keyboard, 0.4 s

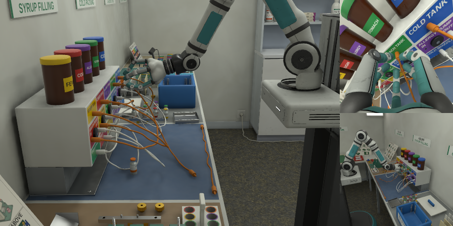R -167 310 1307, -96 28 -3, 28 95 -16, 33, tips 0 -25 147, 23 -7 146, 15 20 146, -15 20 146, -23 -7 147. Base. Camera 1375, -1 33 94, 100 2 0

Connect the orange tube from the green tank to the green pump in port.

> d38 r13 s18 k10 e4 l3
